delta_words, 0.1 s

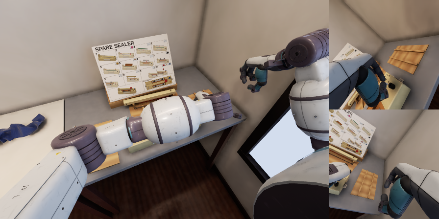R 351 416 504, 1 100 1, -17 -1 99, 10, tips 24 37 133, 26 80 136, 9 55 92. L 154 572 490, -23 96 15, -4 14 -99, 0, tips 24 -46 133, 27 -68 135, 9 -54 86. Base. Head -24 48. Camera 1497, 0 75 66, 100 0 0

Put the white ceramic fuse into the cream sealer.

R right 0t500500500i500500500m500500500 L down 1 away 1 tipaway 0 open 1t500498499i500502499m500500501 B500500500
